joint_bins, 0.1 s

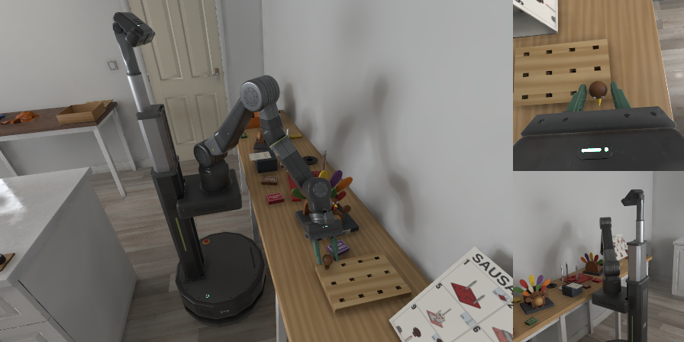R joints 50 52 86 -56 26 89, 390 -572 71, 0 -56 -83, -100 1 0, 45. Torso joints 455. Base. Camera 107 -1051 744, 13 84 -53, 98 -19 -5

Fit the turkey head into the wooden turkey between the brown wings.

128 128 128 128 128 127 11 128 128 128 128
